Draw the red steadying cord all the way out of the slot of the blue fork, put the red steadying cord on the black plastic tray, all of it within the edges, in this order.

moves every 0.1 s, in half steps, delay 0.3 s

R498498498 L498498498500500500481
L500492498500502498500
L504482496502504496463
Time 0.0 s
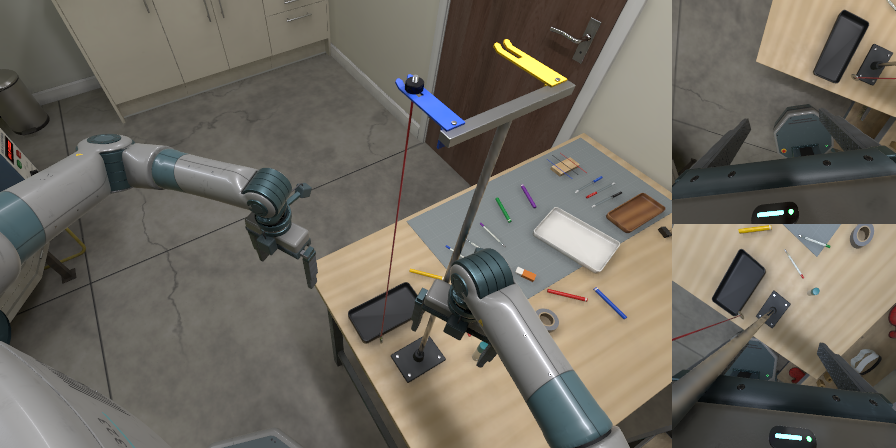C553 R546697325500600500584500446128e571639244 L462697369500600500584500446128e380631393

L512460497502510490500
L520436493505516482480
L528410491507524476500
L535390490507528470481
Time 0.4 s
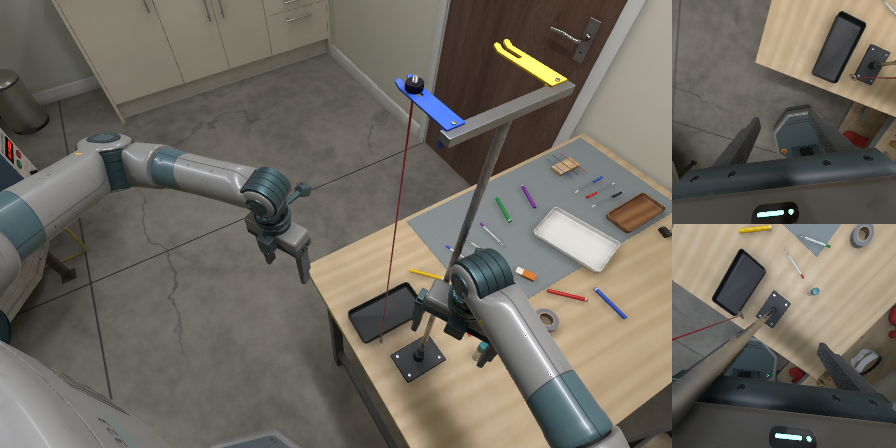C553 R546697325500600500584500446128e572639244 L463695369501600500584499445089e380630393

L537378488509532468500
L539372488509532468500
R498498500 L539372486510534466500
L539372486508534466500e485446513
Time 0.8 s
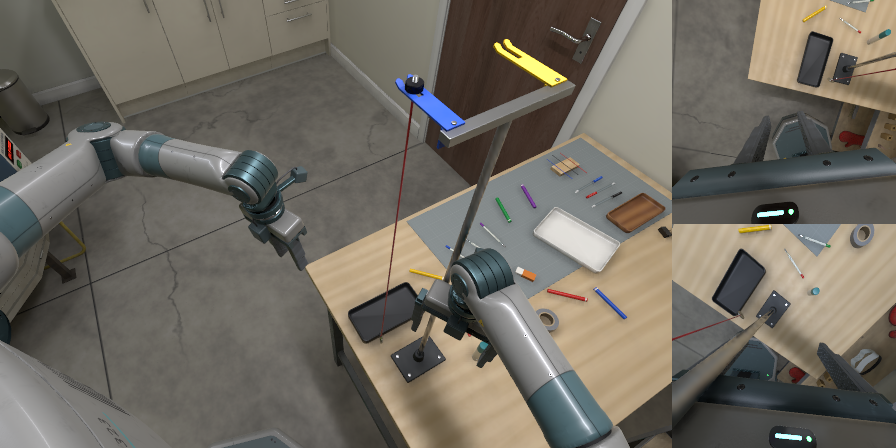C553 R546697325500600500584500446128e571639244 L468680368516599503575490434050e379625395

L537370488510534466500e483444513
L535368488510532466500
L535368486510532466500
L537368484508532466500
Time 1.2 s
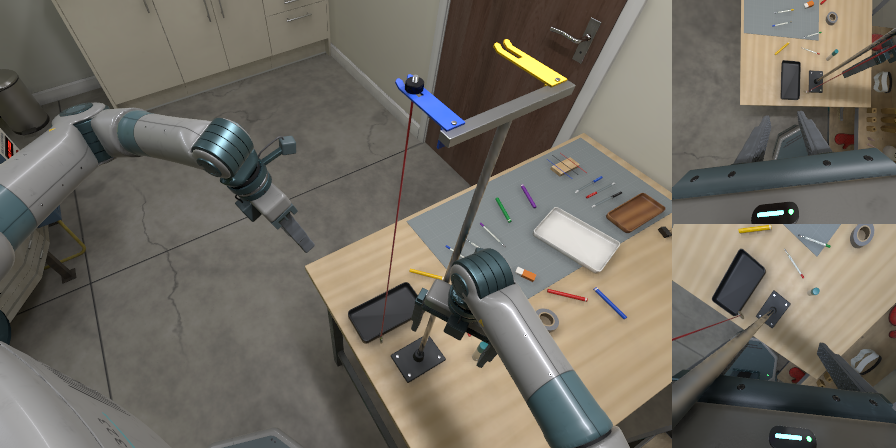C553 R546697325500600500584500446128e571639244 L475658366535594503557481420050e377617398

L537368484508534466500
L537368484510534466500
L535368484510534466500
L535368482510532466500
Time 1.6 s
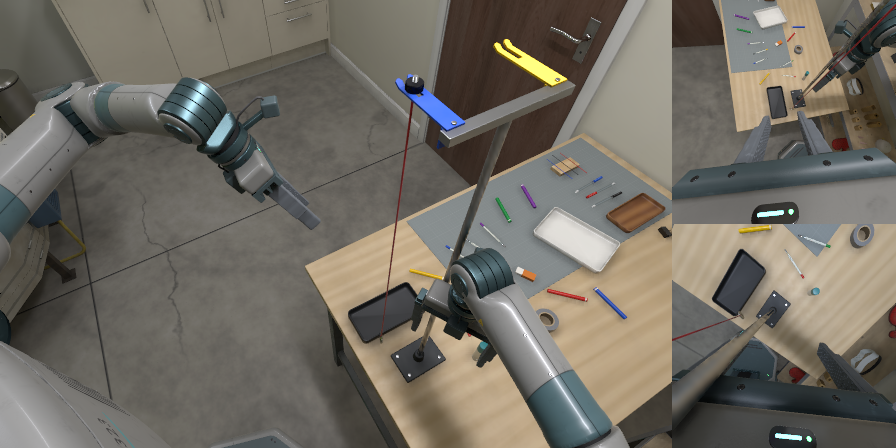C553 R546697325500600500584500446128e571639244 L481636364553585500537477410050e374608400

L535366482510532466500
L537366480510532466500
L539366480510534466500
L539368478508534466500
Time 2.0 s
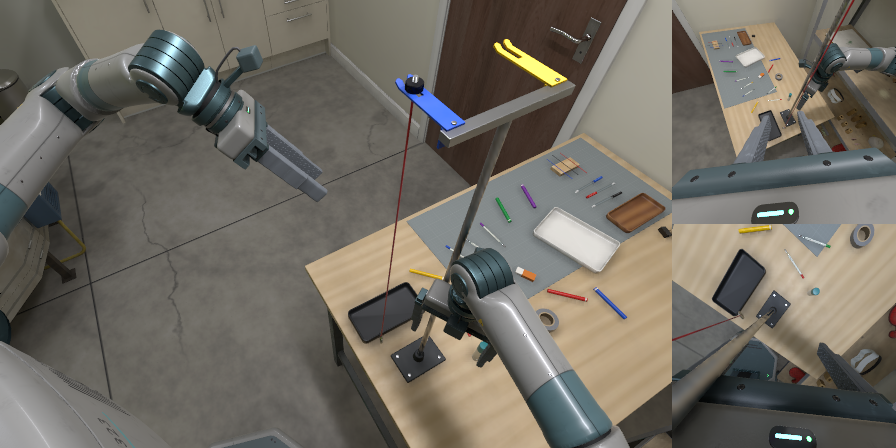C553 R546697325500600500584500446128e571639244 L487614361567573492514477404050e374601400

L539368478508534464500
L541368476510532464500
L541368474510532464500
L545370472510532464500
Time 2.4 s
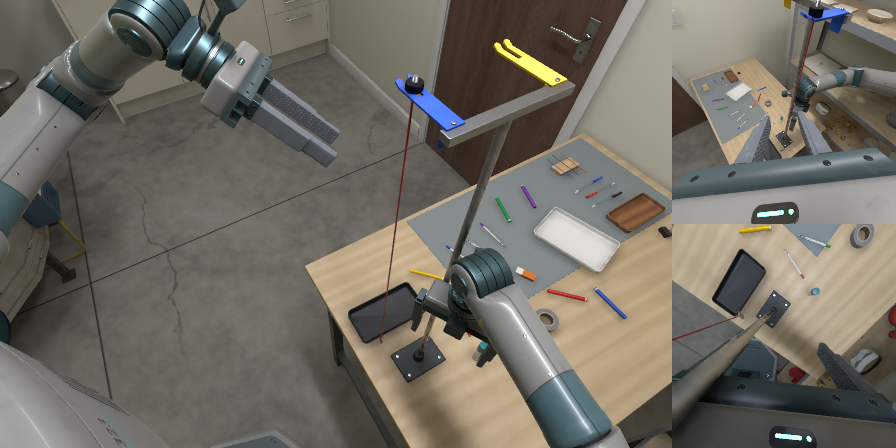C553 R546697325500600500584500446128e571639244 L494592358578560481491482402050e377597401

L545378472508532466500
L543392472507528470500
L535414476505522476500e550488494
L525438481505516482500
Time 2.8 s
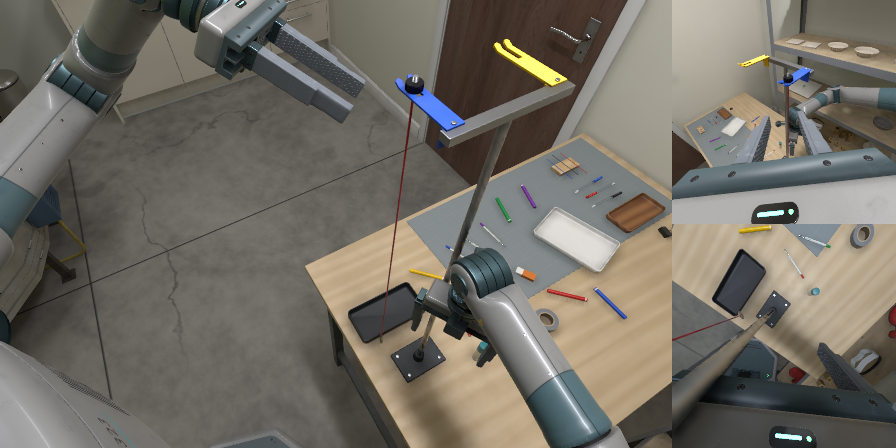C553 R546697325500600500584500446128e571639244 L502570354583545468469491405050e384593401

L515462487503510488500
hold
hold
hold
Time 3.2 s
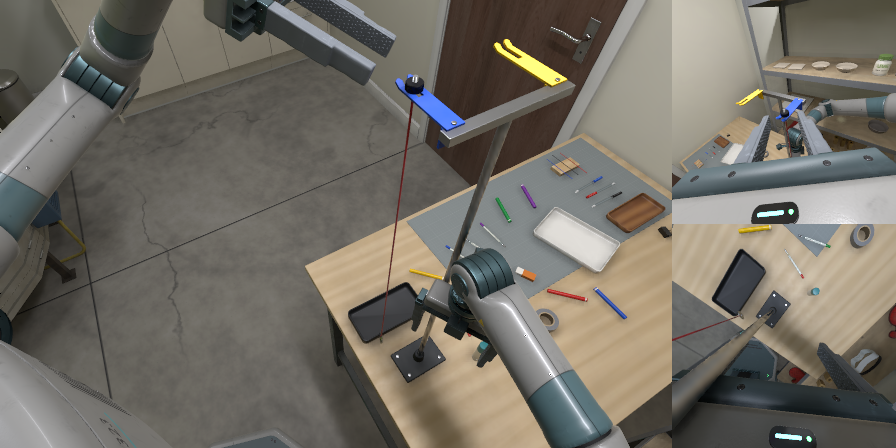C553 R546697325500600500584500446128e571640244 L508556350584536459456499410050e394591400

hold
hold
L496498498
L494496498
hold
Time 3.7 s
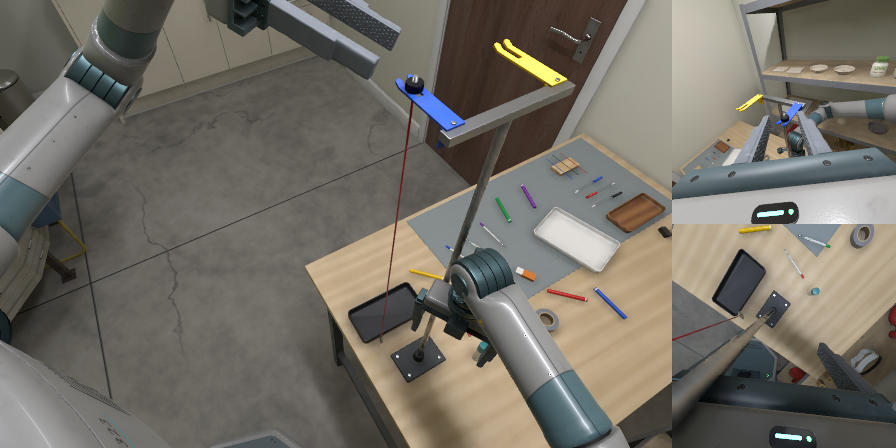C553 R546697325500600500584500446128e572640244 L509555350584534458455500411050e395590399

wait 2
L498500496500500500497
L508506492
L521512485
L535518480
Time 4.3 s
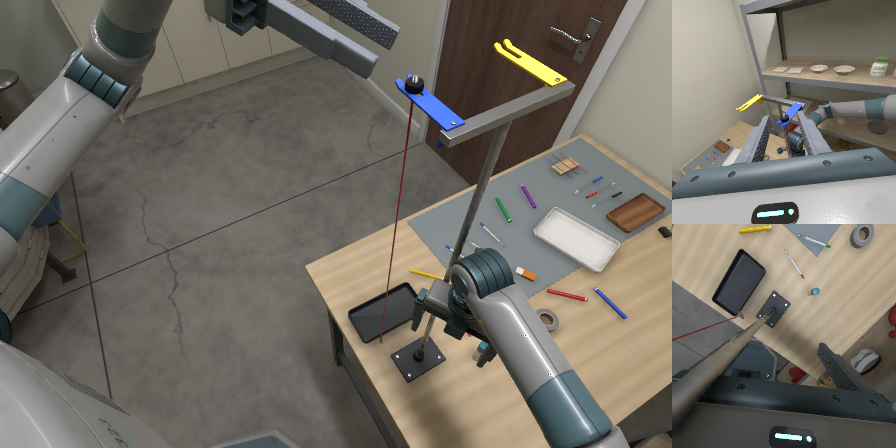C553 R546697325500600500584500446128e572640244 L508554350584534458455500411050e395590399

L543520476500500500495
L539518478
L531514481
L519508487
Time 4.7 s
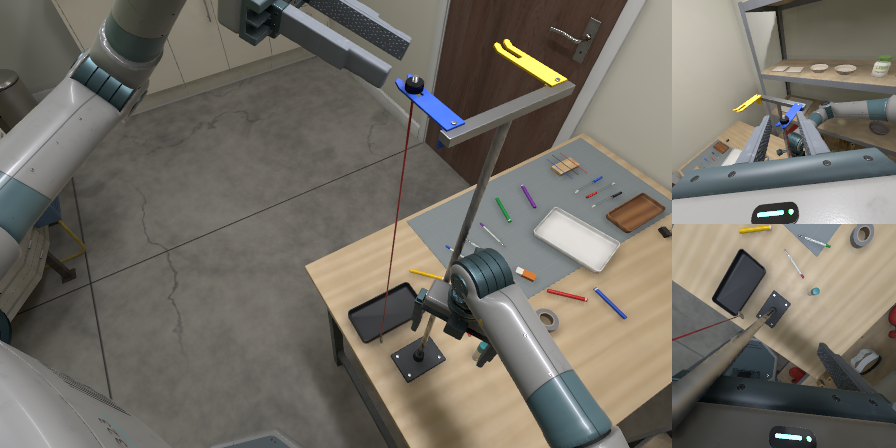C553 R546697325500600500584500446128e572640244 L513557347584534458455500411042e398591399

L508502492
hold
L498498498500500498497
hold
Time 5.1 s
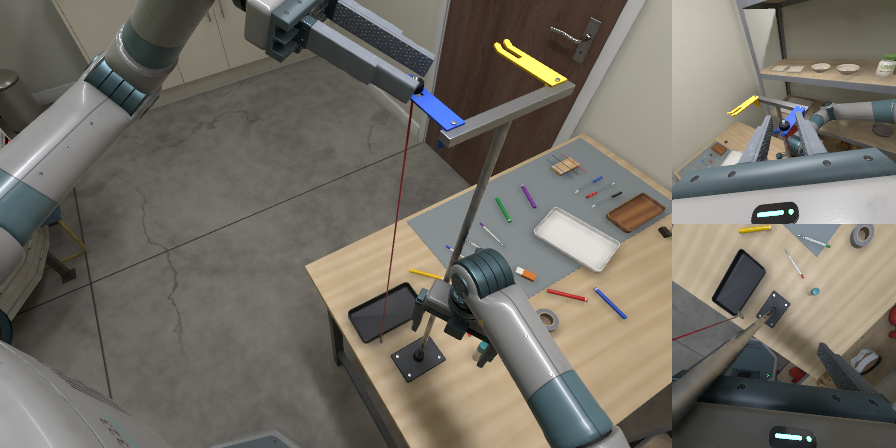C553 R546697325500600500584500446128e572640244 L518559345584535458455500411042e403592398

L496498498500500500489
hold
hold
hold
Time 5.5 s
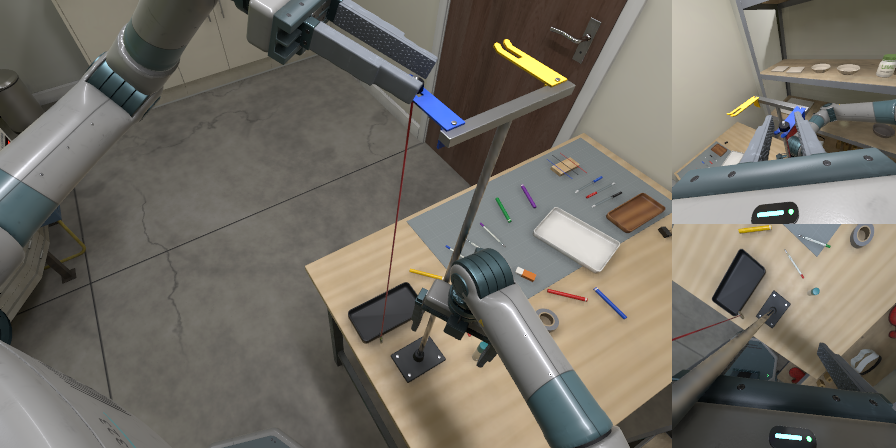C553 R546697325500600500584500446128e572640244 L519560344584534458455500411029e404592397

L496498500500500498471
hold
hold
hold
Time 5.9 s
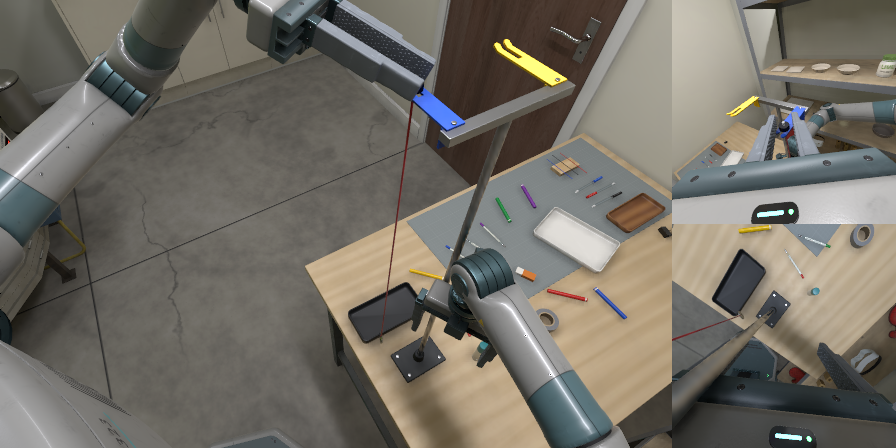C553 R546697325500600500584500446128e572640244 L519559344584534458455500411019e404592397

hold
L496494498
L496490500
L494486504
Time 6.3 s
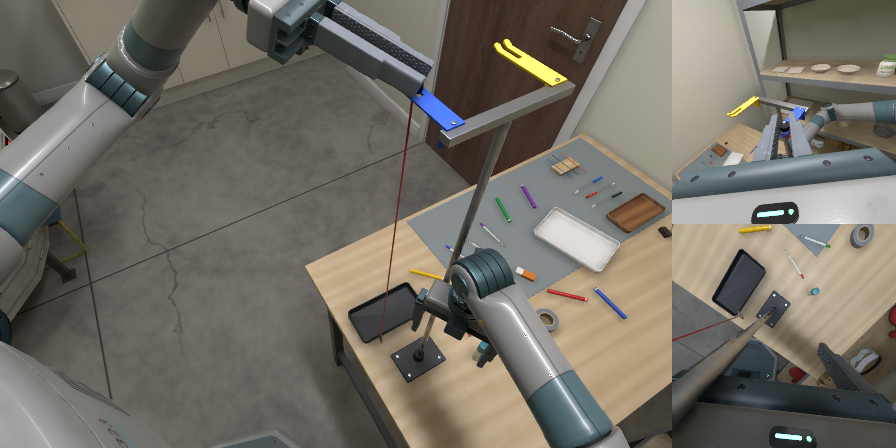C553 R546697325500600500584500446128e572640244 L519559344584534458455500411018e403593397

L490484510
L485488515
L483492519500502500500
L483496521500506500500
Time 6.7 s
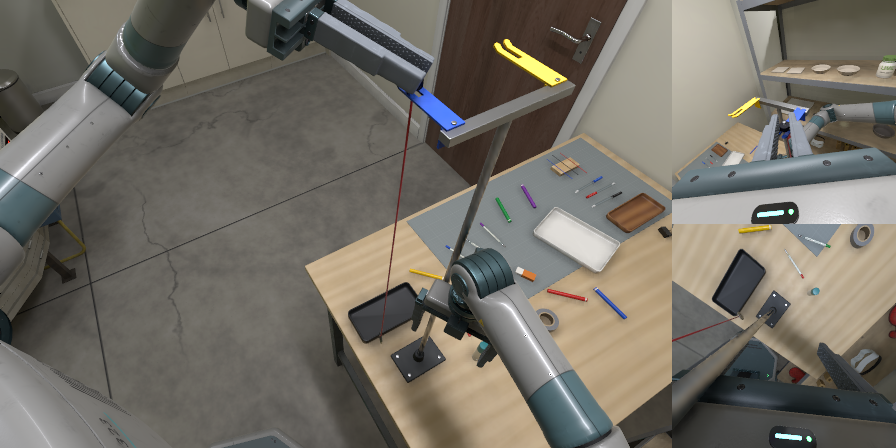C553 R546697325500600500584500446128e572640244 L519558345584534458455500411018e404592397

L483498521500508500500
L485498519500510500500
L485498513500512500500
L484498509500512500500
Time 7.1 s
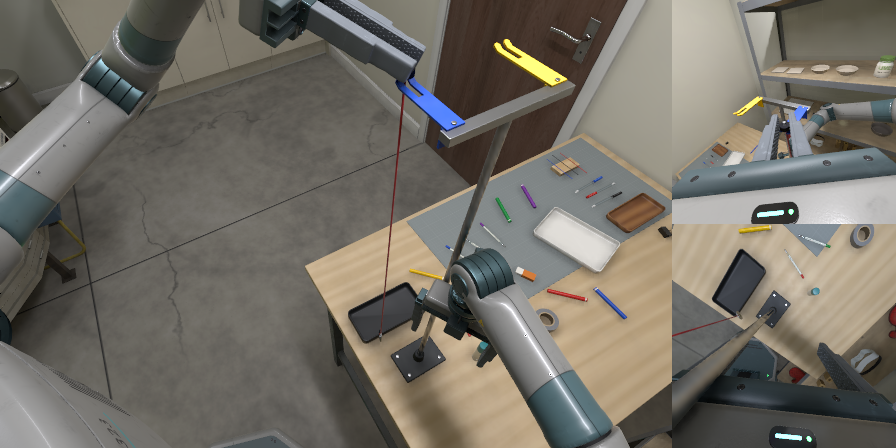C553 R546697325500600500584500446128e572640244 L516557348583534456453500412018e402592398

L482498507500512500500
L480498507500512500500
L480498509500514500500
L479498511500512500500
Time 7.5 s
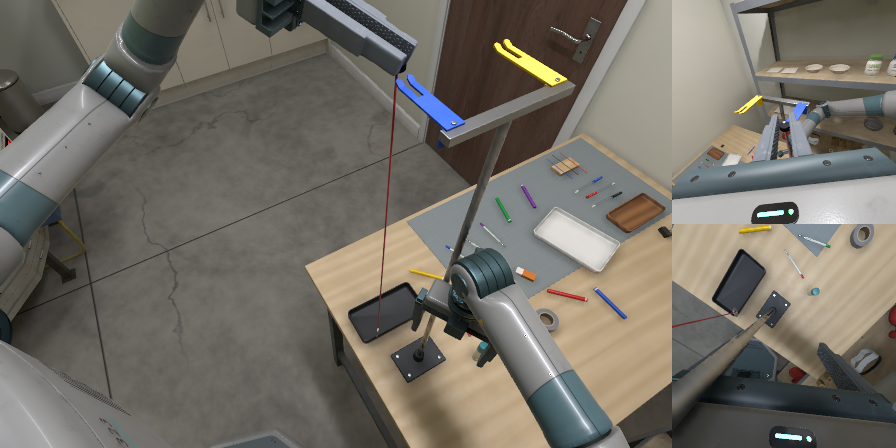C553 R546697325500600500584500446128e572640244 L514557351580534451448500415018e402594398

L479498513500510500500
L479498513500508500500
L481498511
L488498507
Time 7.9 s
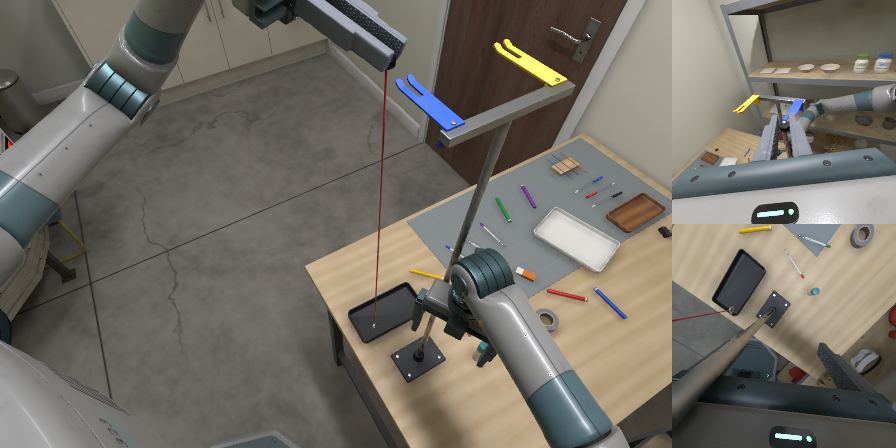C553 R546697325500600500584500446128e572640244 L511557353576534445441500419018e402595398

hold
hold
hold
hold
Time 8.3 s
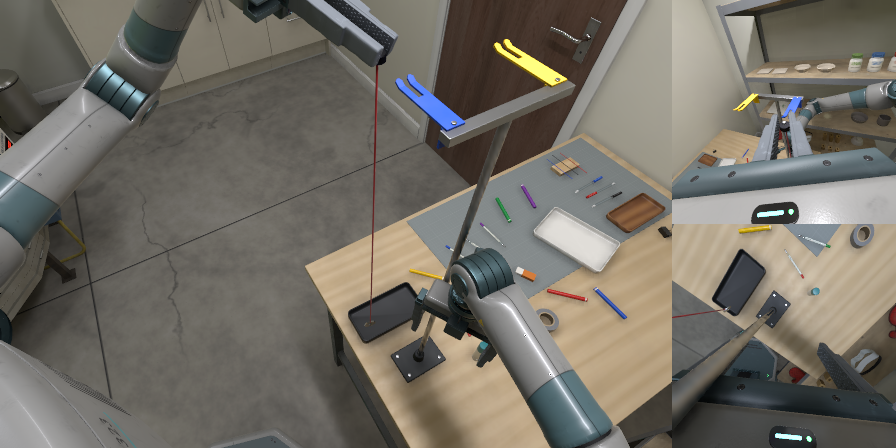C553 R546697325500600500584500446128e572640244 L509557355575534443439500421018e401596398

hold
hold
hold
hold
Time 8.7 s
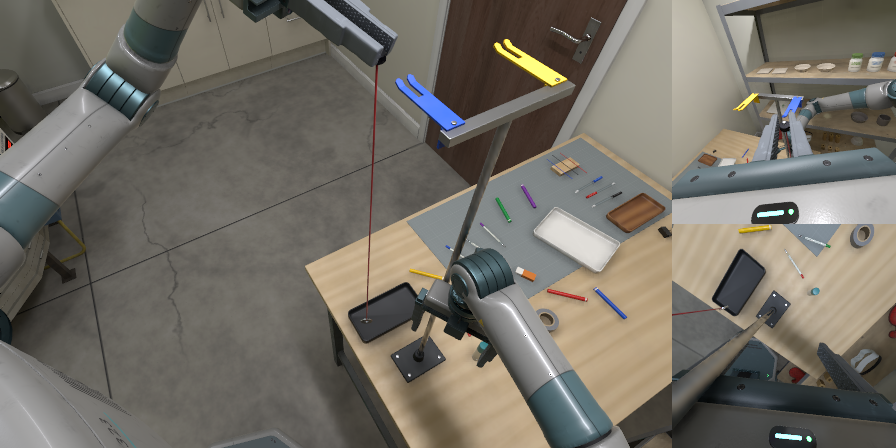C553 R546697325500600500584500446128e572640244 L509557355575534443439500421018e401596398

hold
hold
hold
hold
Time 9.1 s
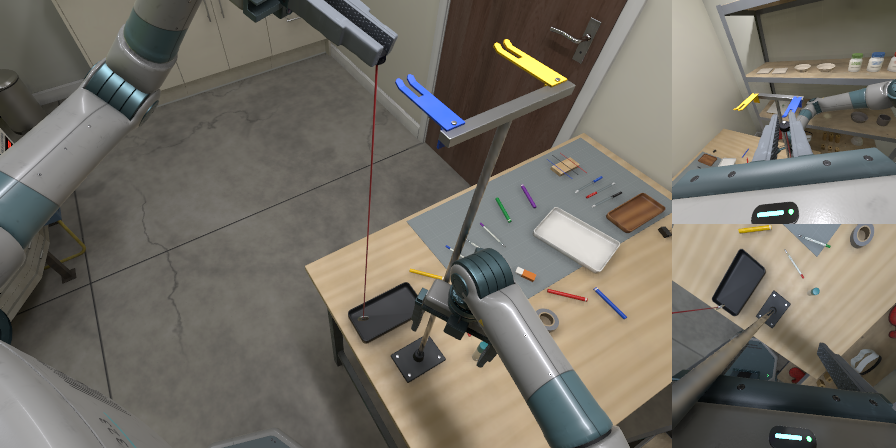C553 R546697325500600500584500446128e572640244 L509557355575534443439500421018e401596398

hold
hold
hold
hold
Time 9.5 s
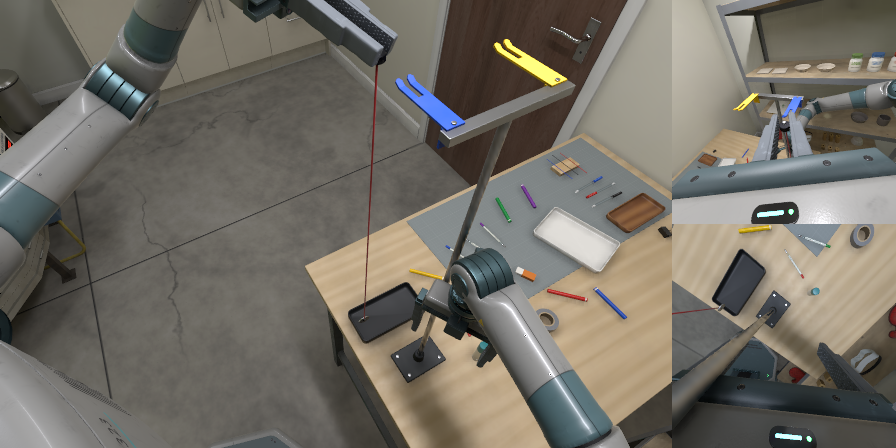C553 R546697325500600500584500446128e572640244 L509557355575534443439500421018e401596398

hold
hold
hold
hold
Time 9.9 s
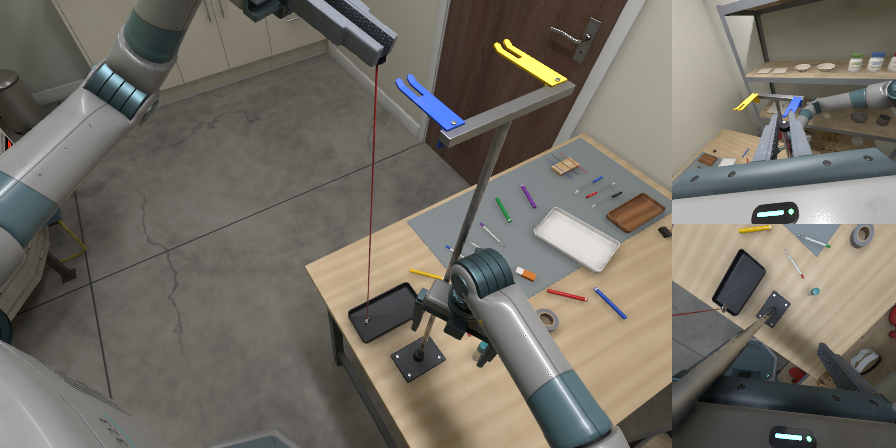C553 R546697325500600500584500446128e572640244 L509557355575534443439500421018e401596398

hold
hold
hold
hold
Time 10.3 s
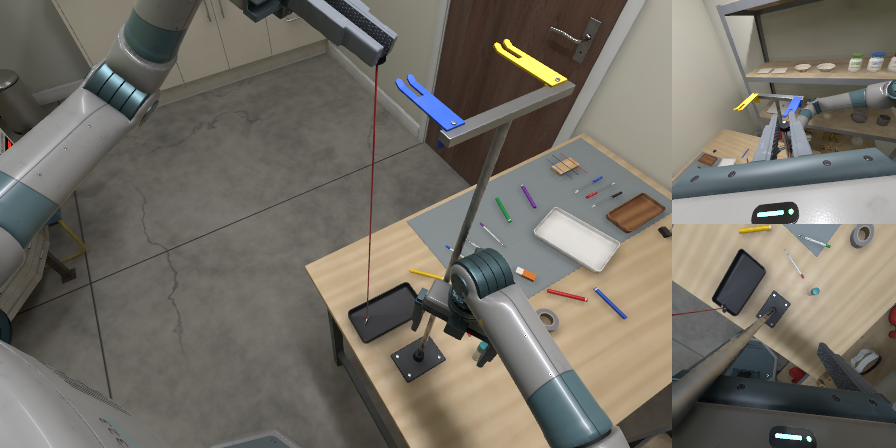C553 R546697325500600500584500446128e572640244 L509557355575534443439500421018e401596398

hold
hold
hold
hold
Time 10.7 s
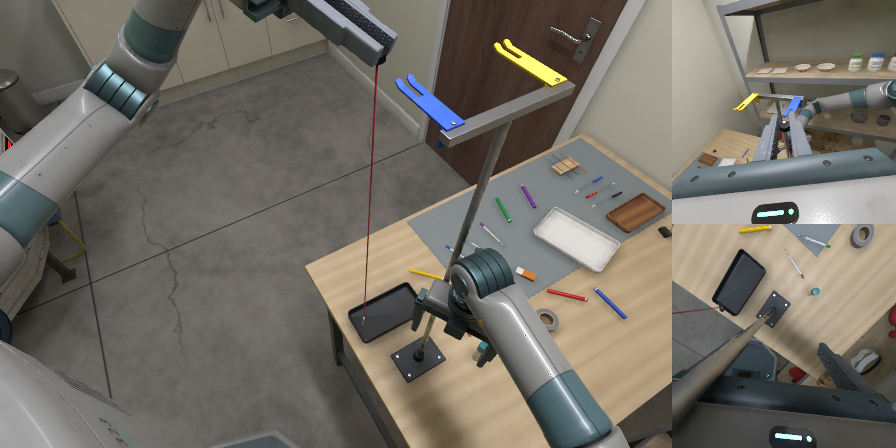C553 R546697325500600500584500446128e572640244 L509557355575534443439500421018e401596398

hold
hold
hold
hold
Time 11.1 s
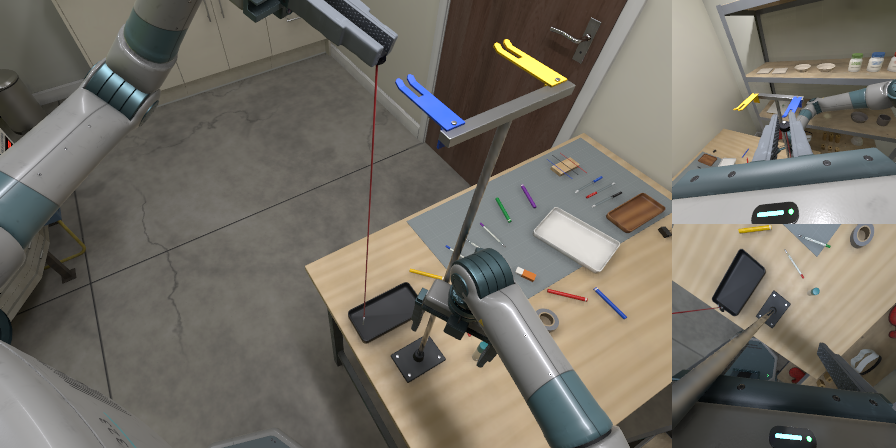C553 R546697325500600500584500446128e572640244 L509557355575534443439500421018e401596398

hold
hold
hold
hold
